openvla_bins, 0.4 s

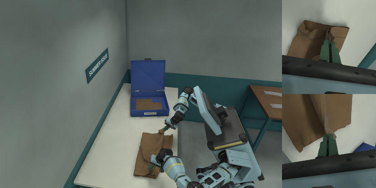R 213 320 1638, -53 66 54, -84 -51 -20, 2. L 72 549 1356, -48 69 55, -87 -47 -17, 4. Base. Camera 1292, 1 -84 -55

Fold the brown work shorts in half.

146 145 136 128 128 128 4 139 137 132 128 128 128 3 128 128 128
